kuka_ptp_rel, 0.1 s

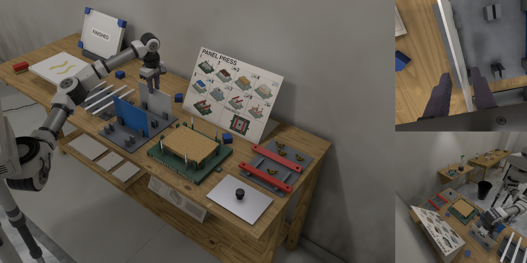R joints -56 104 80 53 85 107 67, 803 316 134, -1 1 -100, -91 -41 0, 28. Torso joints 489. Base. Camera 370 -978 1029, 34 68 -65, 89 -45 -1

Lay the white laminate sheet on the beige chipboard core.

PTP_REL {A1 0.16, A2 -0.03, A3 0.07, A4 -0.21, A5 0.05, A6 -0.04, A7 0.09}
GRIP(0.0)
